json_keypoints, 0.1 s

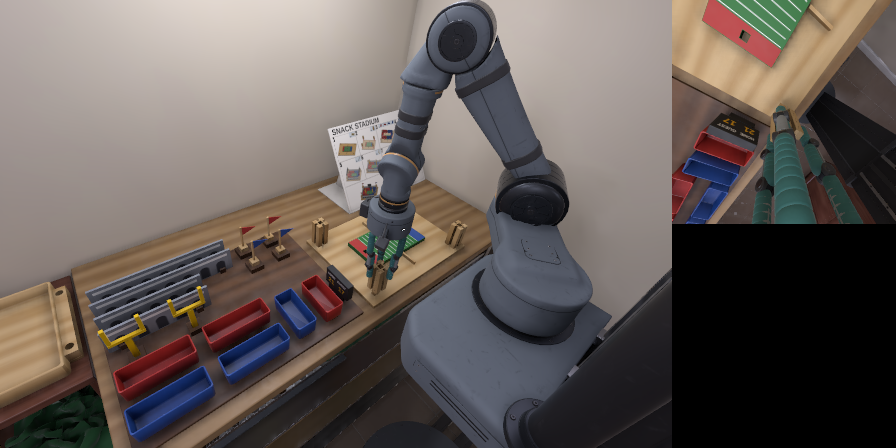R 360 -14 108, -1 0 -100, -23 -97 0, 42. Base. Camera -6 460 719, 59 -51 -63, -61 -79 6
{"arm": {"points": [361.6, -14.7, 227.6, 367.2, 15.9, 107.6, 353.0, -44.5, 107.6]}, "base": [0.0, 0.0, 0.000]}

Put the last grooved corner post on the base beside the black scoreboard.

{"arm": {"points": [361.5, -13.9, 222.6, 366.5, 14.1, 102.6, 353.5, -40.7, 102.5]}, "base": [0.0, -0.1, 0.000]}
